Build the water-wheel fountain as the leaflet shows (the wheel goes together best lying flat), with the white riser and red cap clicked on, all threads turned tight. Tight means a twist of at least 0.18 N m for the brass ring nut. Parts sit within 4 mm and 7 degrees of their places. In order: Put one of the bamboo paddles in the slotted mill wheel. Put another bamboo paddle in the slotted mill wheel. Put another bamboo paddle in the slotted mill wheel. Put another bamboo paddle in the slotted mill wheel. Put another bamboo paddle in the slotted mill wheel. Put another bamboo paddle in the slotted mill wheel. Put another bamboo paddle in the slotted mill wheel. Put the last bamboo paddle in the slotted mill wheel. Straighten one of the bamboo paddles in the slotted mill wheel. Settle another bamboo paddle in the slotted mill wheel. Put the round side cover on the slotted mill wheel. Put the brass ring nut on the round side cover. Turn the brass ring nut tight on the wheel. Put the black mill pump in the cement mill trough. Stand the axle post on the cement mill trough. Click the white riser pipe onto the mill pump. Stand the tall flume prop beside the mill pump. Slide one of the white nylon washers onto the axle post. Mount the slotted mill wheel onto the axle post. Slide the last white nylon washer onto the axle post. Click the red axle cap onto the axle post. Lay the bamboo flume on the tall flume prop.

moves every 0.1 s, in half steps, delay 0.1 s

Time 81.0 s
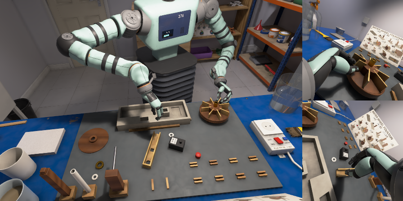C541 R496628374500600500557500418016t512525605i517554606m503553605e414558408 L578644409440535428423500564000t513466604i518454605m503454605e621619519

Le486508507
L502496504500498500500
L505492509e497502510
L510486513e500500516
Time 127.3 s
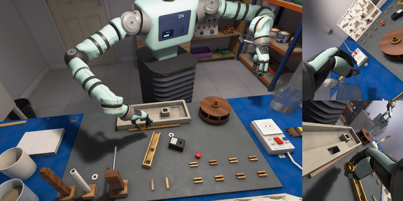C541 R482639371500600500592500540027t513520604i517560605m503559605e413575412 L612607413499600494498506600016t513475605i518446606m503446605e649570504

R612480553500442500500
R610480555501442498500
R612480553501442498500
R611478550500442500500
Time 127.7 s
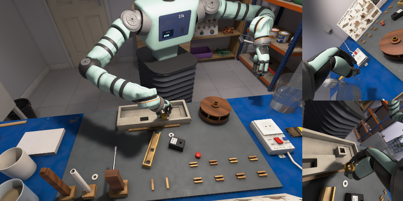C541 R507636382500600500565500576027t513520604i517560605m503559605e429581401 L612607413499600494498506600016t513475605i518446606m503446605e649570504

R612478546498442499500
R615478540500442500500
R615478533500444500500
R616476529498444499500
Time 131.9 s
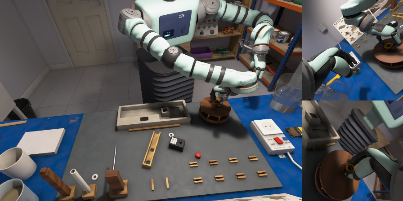C541 R567635398500600503465497594027t512520604i517560605m503559605e514578406 L605615409478597496501505600016t513475605i518446606m503446605e647579500

L432568462500508554500
L436564465499508551500
L446550474501506537500
L459538484499502523500
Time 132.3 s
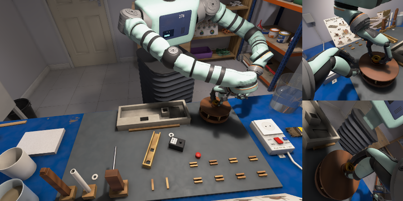C541 R567635398500600503465497594027t512520604i517560605m503559605e514578406 L589629400441581499505505600016t513475605i518446606m503446605e638595494

R496496502 L468528495
L474522500
L484516500500500500500
L492510501
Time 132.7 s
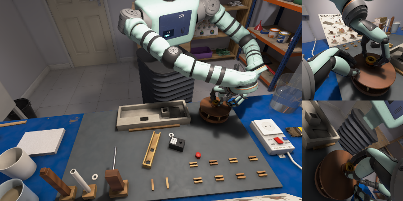C541 R567635398500600503465497594027t512520604i517560605m503559605e515578406 L582637398433574500506506600016t513475605i518446606m503446605e633603492

L496504502m500500501
L497504503
hold
hold
R499496504497508500500t503515496i499489497m501494498 Lm499499502
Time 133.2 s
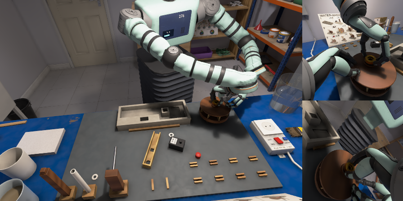C541 R567635398500600503465497594027t512520604i517560605m503559605e515578406 L582638398433574499506506600016t513475605i518446606m504447604e632603492

R502496507493518502500t503512498i499490498m501495499
R499496507494536501500t502511498i500491498m501496499
R497498503498558499500t501510498i500492498m501497499 Lm499498503
R497498500501580498500t500510498i500494499m500499499e422518459
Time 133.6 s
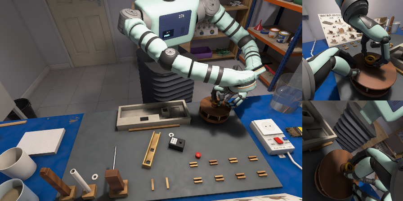C541 R568635398500600500480500598027t513519605i517559605m504558605e510579403 L582638398433574499506506600015t513475605i518446606m504448604e632603492

R497498500501596498500t500508499i499495499m500499500 Lm499497503
R497498500501602498500m500499500 Lm499497502
R497498500501602498500 Lm499496502
R497498500501602498500i500495499
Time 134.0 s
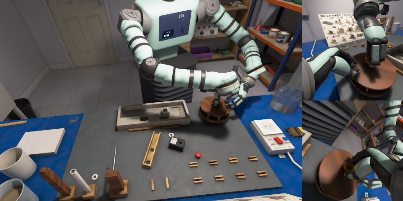C541 R568635398499600499546501589028t512518605i517559605m504559605e490583395 L582637398433574499506507600015t513475605i518446606m503448605e632603492

R497498500500604497500t501507498i500496499
R497498500500604497500t501506499m500499500 Lm500496502
R499498502501602498500t502505499
R499498502501602498500t502508499i500494499m500498499 Lm500495502
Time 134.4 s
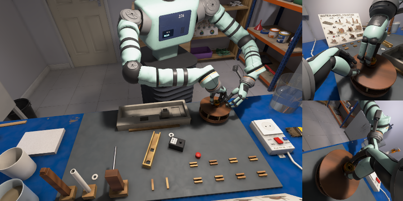C541 R568635398499600499596501529028t512519604i517560605m504560605e474583391 L582637398433574499506507600015t513475605i518446606m503447605e632603492

R499498502498602499500t502511498i500492499m500497499 Lm499495502
R499498502498604499500m500496499
R500498500498606499500i499492498
R500498500497604500500t503508498i499493498
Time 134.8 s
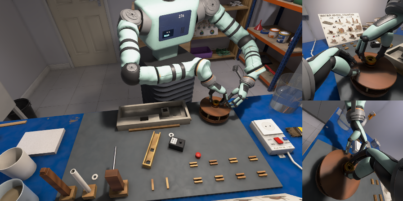C541 R568635399500600501589501454028t512520604i518560605m504560605e474587393 L582638398433574499506506600016t513475605i518446606m504447605e632603492

R500498500497600500500t503507499i499494499m500497499 Lm499495502
R497498500497580500500t502506499i500495499m500498499
R499496502497554500500t501507499i500494499
R499498502497528503500
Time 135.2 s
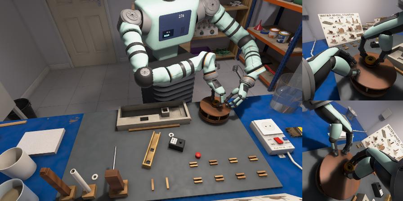C541 R568635398501600501537500407028t513519605i517561605m504560605e486595399 L582638398433574499506506600016t513475605i518446606m504447605e632603492

R497498500t501508498m500497499 Lm499495503
R497496500499502502500
hold
Rt502509498i499492498
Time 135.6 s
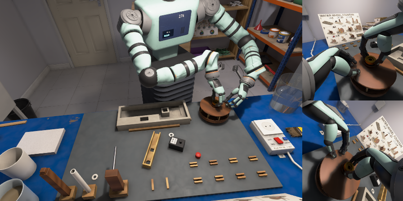C541 R568635399500600500525500403028t513520604i518560605m504560605e490596401 L582638398433574499506506600016t513475605i518446606m504447605e632603492

R497498500t502507499i500494499
R497500500500494500500t500502500i500498500m500499500
R497500500500484500500t500499500i500501500m500501500
R497500500500466500500t500499500i500502500m500502500
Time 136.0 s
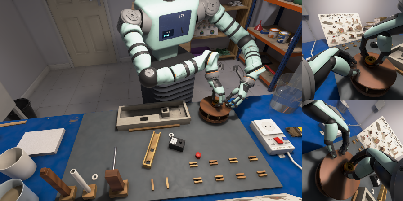C541 R568635398500600500526500403028t513519604i518560605m503560605e489596401 L582638398433574499506506600016t513475605i518446606m504446605e632603492

R497500500500444500500t500498500i500502500m500503500
R497498500500422500500t500497500i500502500m500503500
R497498500502404501500i500502500
R497496500503396500500t500497500i500501500 Lm498494503
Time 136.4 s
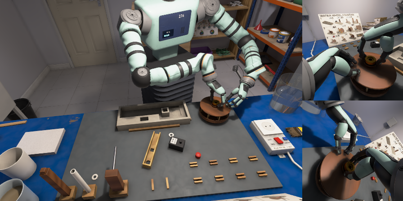C541 R568636399499600499563500422033t513517605i518563605m503563605e481592396 L582638398433574499506506600016t513475605i518446606m504446605e632603492

R497496500501396498500
R498496499501396498500
R500496497503396500500
R501494496503396500500 Lm499494503
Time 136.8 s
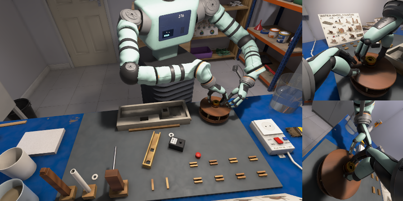C541 R567636399499600499599501490037t513515605i518564605m503564605e472583391 L581637398433574499506506600016t513475605i518446606m503446605e632603492

R500496497503396500500
R500496500504396498500
R502494501503396500500
R500496503503396500500
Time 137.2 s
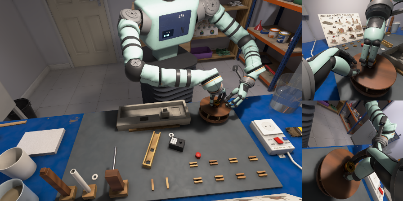C541 R567636398499600499577501564037t513514605i518564605m503564605e480581391 L582637398433574499506506600016t513475605i518446606m503447605e632603492

R500496503502396501500
R500496503500396500500
R500496503499398502500 Lm500494504
R499496502499418502500
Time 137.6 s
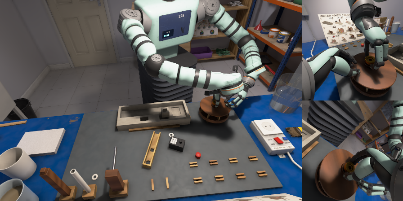C541 R568636398501600500509500600037t513514605i518564605m503564605e501580398 L582637398433574499506506600016t513475605i518446606m503447605e632603492

R497496503499446502500 Lm500494503
R496496502499472502500
R496496502499490502500 L494506501m499494502
hold
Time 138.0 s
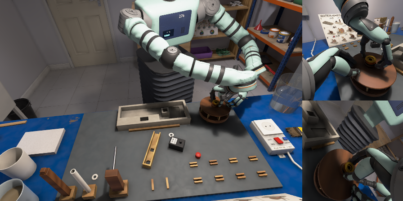C541 R568635399501600500466500594037t513514605i518564605m503564605e513577405 L582637398433574499506507600016t513475605i518446606m504446606e632603492

R497498500
Lm498493503
hold
Rt500503500i500497500m500498500
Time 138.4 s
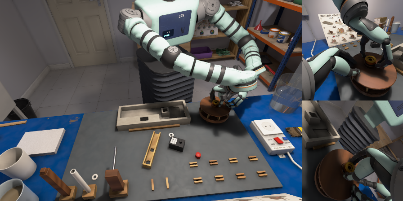C541 R568635398500600500465500594037t513514605i518564605m503564605e514577406 L582638398433574499506506600016t513475605i518446606m504447605e632603492

R497498500500504500500t500505500i500495500m500496500
R497498500500510500500t500505500i500495500 Lm499493502
R497496500500522500500i500498499m500500501
R496498502500538500500t501513497i500493498m500498499
R496498502501568498500t502523493i500487496m500495498
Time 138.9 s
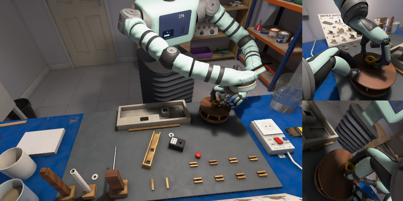C541 R568635398500600500474500597031t512517605i518560605m503561605e512577404 L582638398433574499506506600016t513475605i518446606m503446605e632603492

R497498500501596498500t504525492i500486496m500494498e403516451
R496498502501606498500t504524492i499485496m500494498
R496498502501608498500t505522494m500495499 Lm499494503
R496498502501608498500t505520494i499487497
